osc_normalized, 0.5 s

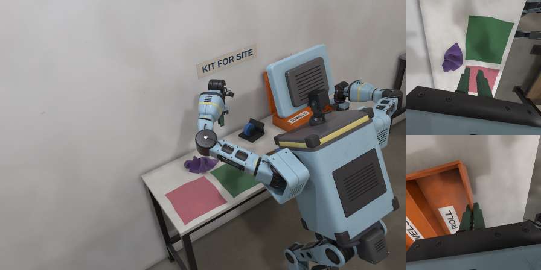R 460 -561 53, 0 1 -100, -99 -10 0, 4. L 532 240 326, -1 1 -100, -99 10 1, 16. Base. Camera -686 905 1213, 75 -34 -56, -49 -86 -13

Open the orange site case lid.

[-0.080, -0.001, 0.000, 0.001, -0.002, -0.022, 1.00, 0.000, 0.000, 0.000, 0.000, 0.000, 0.000, 0.70, 0.002, 0.000, 0.002]
